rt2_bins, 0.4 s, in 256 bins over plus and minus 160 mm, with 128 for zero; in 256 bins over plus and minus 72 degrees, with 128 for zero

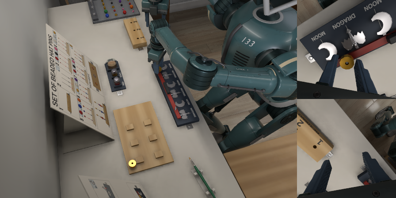R 347 -315 132, 1 0 -100, -89 46 -1, 60. L 387 -123 47, 1 -1 -100, 65 76 0, 32. Base. Camera 612 661 843, -14 -61 -78, -97 25 -3

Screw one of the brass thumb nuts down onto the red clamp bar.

0 128 128 128 128 128 128 115 128 128 128 128 129 215 181 128 128 128
